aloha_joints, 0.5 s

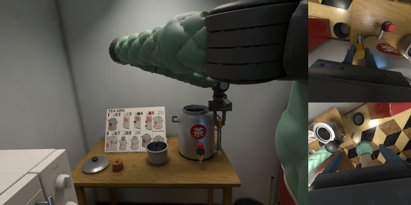R joints 119 28 -92 101 -63 96 -106, 687 1 704, 0 0 -100, 0 -100 0, 110. L joints 98 51 -119 120 82 -68 -106, 645 229 233, 0 0 -100, -9 100 0, 29. Torso joints 800. Base. Camera -262 317 595, 93 27 -25, 26 -96 -8
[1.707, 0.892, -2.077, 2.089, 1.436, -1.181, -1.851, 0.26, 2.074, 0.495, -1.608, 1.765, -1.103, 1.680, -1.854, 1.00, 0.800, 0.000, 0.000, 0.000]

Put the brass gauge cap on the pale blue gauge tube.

[1.698, 0.895, -2.067, 2.090, 1.425, -1.183, -1.722, 0.40, 2.075, 0.495, -1.608, 1.766, -1.102, 1.680, -1.853, 1.00, 0.800, 0.000, 0.000, 0.000]
